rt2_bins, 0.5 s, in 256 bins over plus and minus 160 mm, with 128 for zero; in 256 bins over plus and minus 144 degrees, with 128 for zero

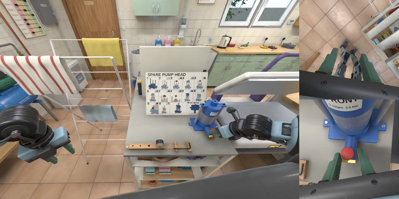R 368 -415 70, 49 8 -86, 17 -98 0, 35. L 319 297 141, 1 -1 -100, 48 -88 1, 48. Base. Head -8 40. Camera 104 -13 566, 76 -11 -64, -15 -99 0

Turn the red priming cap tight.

0 130 125 127 128 128 155 173 128 128 128 128 128 128 143 128 128 128 128 128
